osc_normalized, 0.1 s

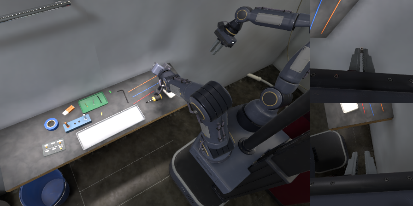R 442 -136 189, 10 42 -90, 98 -19 1, 14. L 534 169 163, 83 -26 -49, 53 62 58, 5. Base. Camera 2 626 966, 38 -34 -86, -58 -81 7

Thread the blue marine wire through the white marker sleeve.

[0.041, -0.008, -0.024, -0.065, 0.018, 0.007, 0.75, 0.000, -0.013, 0.028, 0.043, -0.079, -0.065, 0.87, 0.000, 0.000, 0.000]
